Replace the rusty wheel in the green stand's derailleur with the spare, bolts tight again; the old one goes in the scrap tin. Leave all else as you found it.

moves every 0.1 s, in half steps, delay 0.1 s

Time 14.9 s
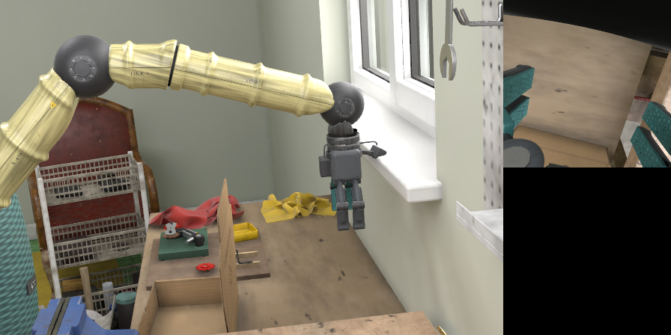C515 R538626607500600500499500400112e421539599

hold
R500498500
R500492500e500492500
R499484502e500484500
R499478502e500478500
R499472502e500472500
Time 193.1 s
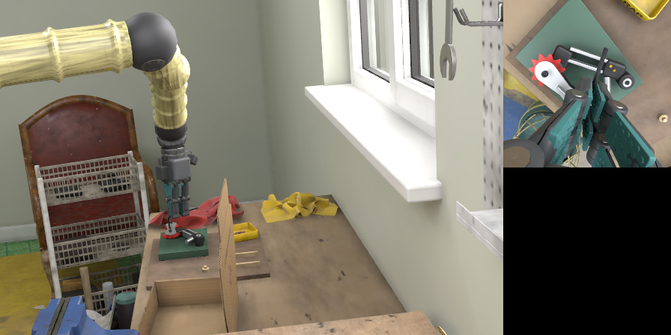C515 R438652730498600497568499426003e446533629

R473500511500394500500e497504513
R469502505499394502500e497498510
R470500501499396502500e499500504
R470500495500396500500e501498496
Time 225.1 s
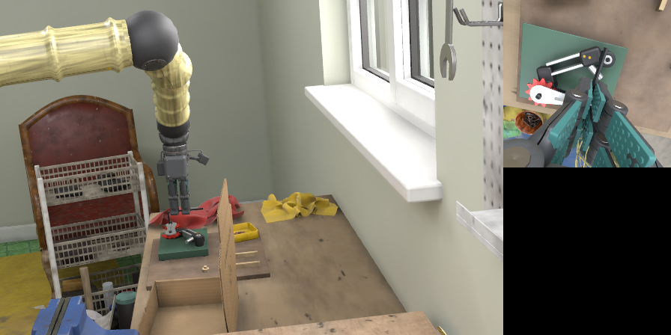C515 R440649727497600500509500400003e448531622

R493500533500418500500e493510533
R488500532500418500500e493512533
R484500528500418500500e493508530
R480500527500416500500e492504528
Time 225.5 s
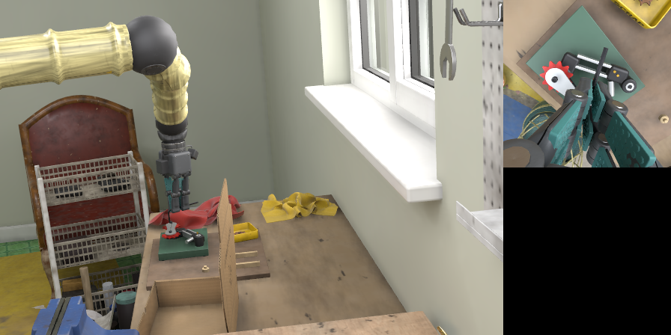C515 R438649734497600498565500424003e446534629

R479500524500418500500e493508523
R479498522500420500500e494508519
R477500517500420500500e494504519
R477500512500420500500e496500515
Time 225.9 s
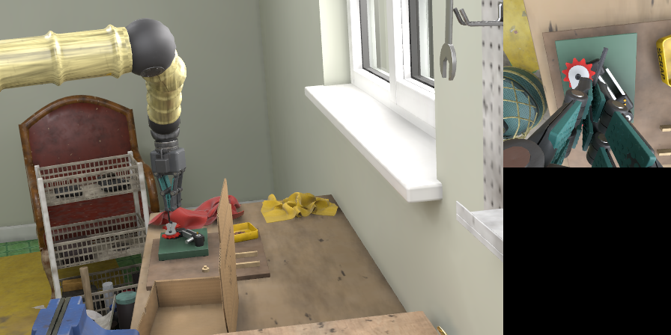C515 R434649739499600497597500477003e445536634

R477500509500420500500e497500510
R476500506500418500500e498504509
R478498505500418500500e498498506
R479500500500418500500e499498504
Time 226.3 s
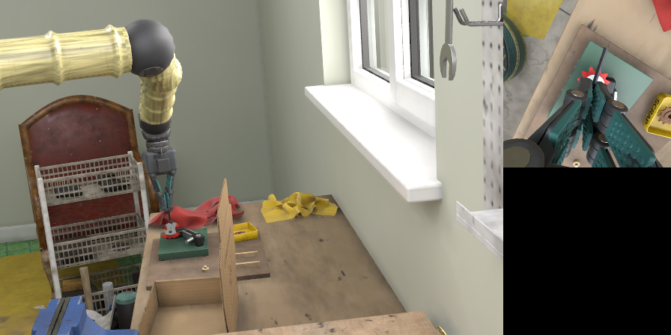C515 R429648741501600497592500538003e444536637

R480502496499418502500e500500500
R485496496499420502500e501492496
R485502490499420502500e503502490
R491498489500418500500e503494487
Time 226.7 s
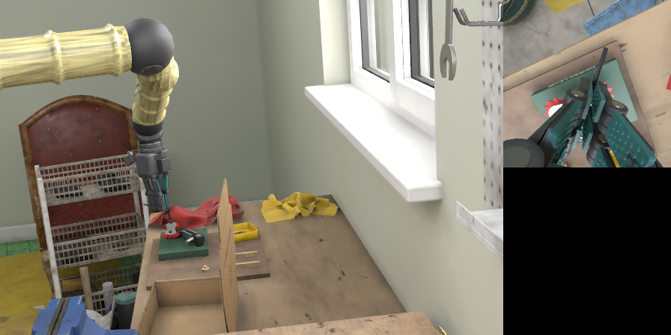C515 R425649740503600498553500585003e444535637

R492502488500416500500e503498490
R495502488499418502500
R501496490500420500500e504494485
R502502486500420500500e506502481
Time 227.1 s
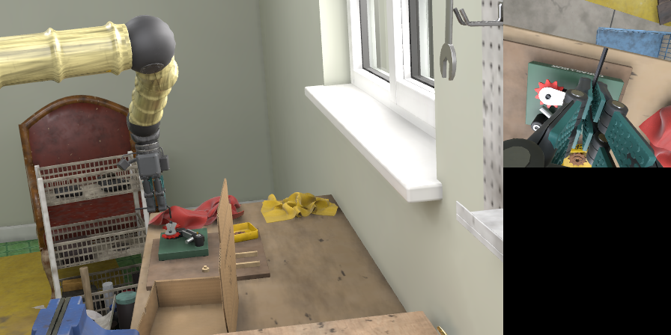C515 R424649737503600500493500600003e445534635

R506500487499420502500e506502481
R512504486499418502500e504500480
R513510485500418500500e506502481
R513510485500426500500e506506481
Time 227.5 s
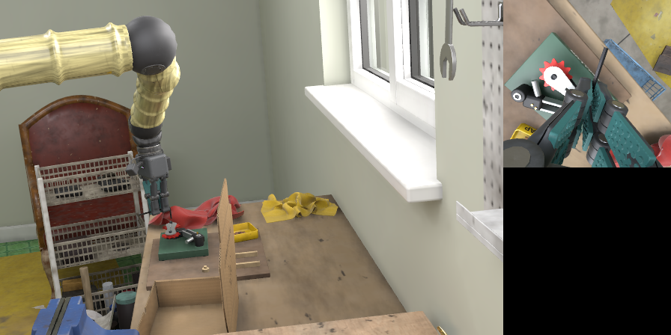C515 R425650734503600502436500577003e446534631

R513504490500438500500e503500487
R505508494500464500500
R501500498500488500500
hold
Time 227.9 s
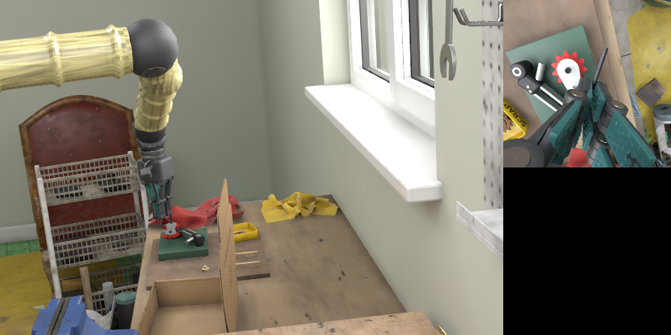C515 R428651732502600503413500549003e447535628

hold
R500500500500498500500
R503500503500488500500
R505502504500476500500
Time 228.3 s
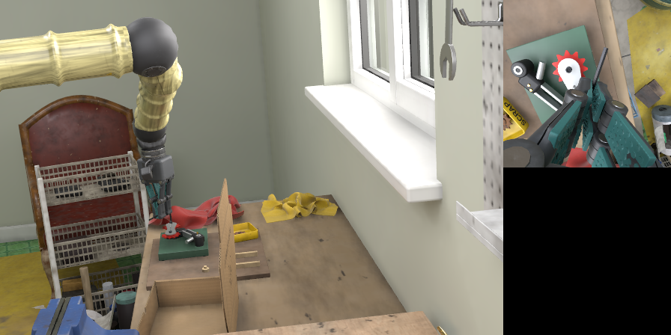C515 R428651732502600503412500547003e447535628

R503504505500472500500
R503504505500474500500
R503504503500484500500e503510500
R503502500500494500500
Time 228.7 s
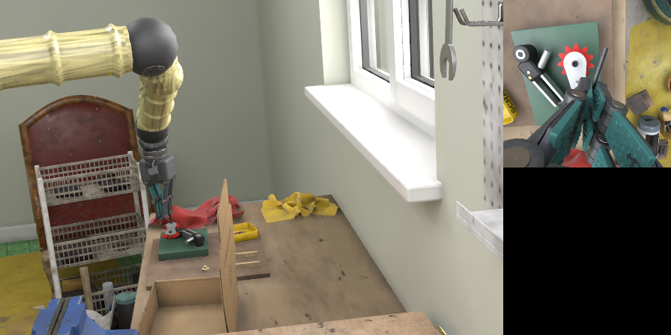C515 R429652733501600503404500529003e447535629

R503502500
R499502502
R499500502
hold
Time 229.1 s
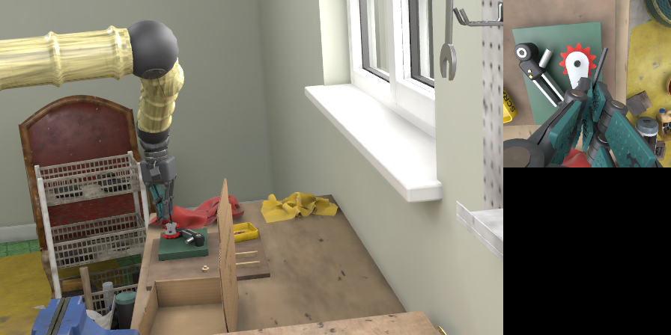C515 R429652733501600504404500528003e447536628

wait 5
R497498503
R496496505
hold
R499500502
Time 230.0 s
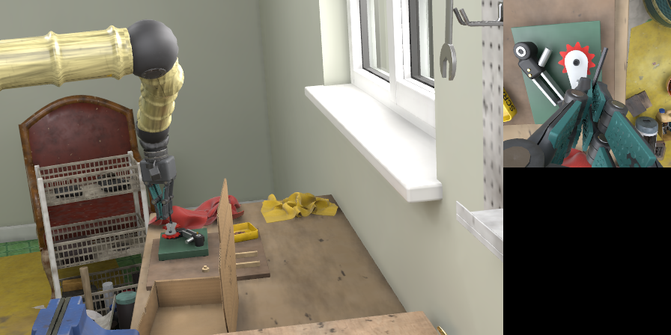C515 R429652734501600503404500528003e447536629

R499502502500502500500
R499504502500504500500
R496504502500512500500
R496502502500516500500
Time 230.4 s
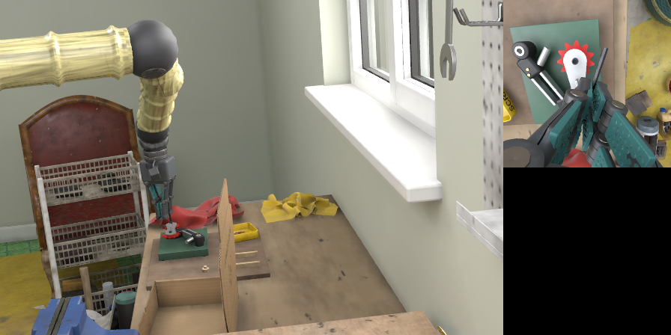C515 R429653734501600503404500529003e446536629

R499502502500504500500
R501500498500492500500
R501500498500492500500
R500500500500496500500
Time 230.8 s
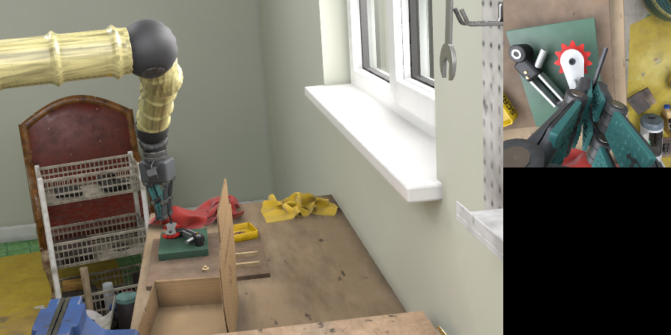C515 R428653734502600503405500533003e446536630

hold
hold
R495500503500518500500e500504500
R489500504500538500500
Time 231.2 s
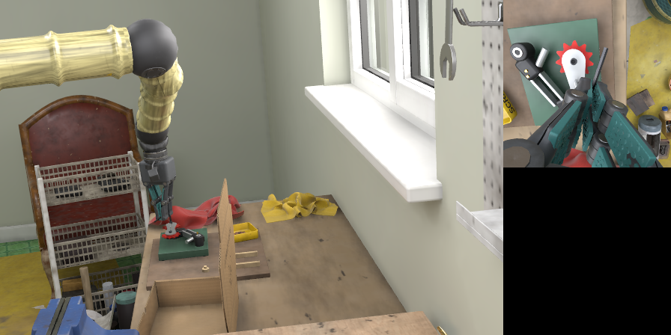C515 R428653734502600503406500533003e446536630

R485500508500560500500e498504509
R481500513500576500500e494502519
R482500519500584500500e493502523
R485498521502588501500e493506523
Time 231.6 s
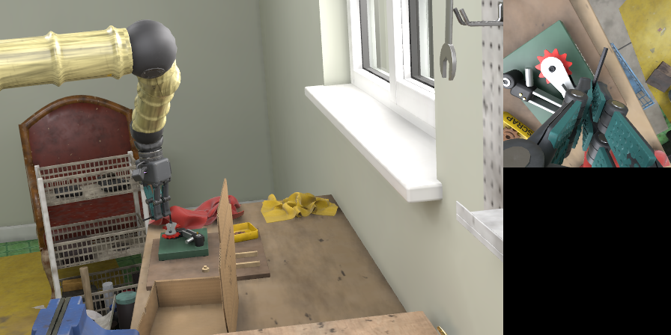C515 R425653736503600502432501573003e445536632

R488498524502590501500e493506523
R491500523501590498500e492504528
R495500527501592498500e491508526
R501498530500596500500e491512526
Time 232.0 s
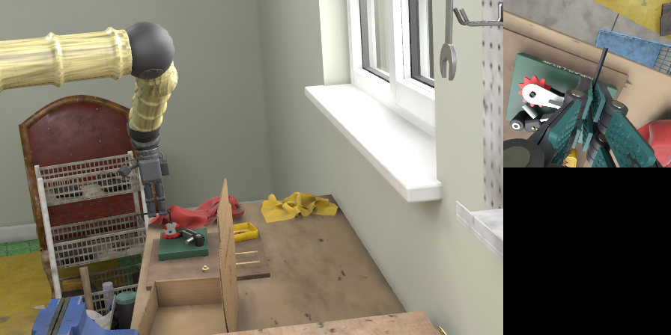C515 R423653742504600500494501600003e444537638

R505498528500598500500
R511500525501598498500
R515498523501600498500
R520498520501602498500
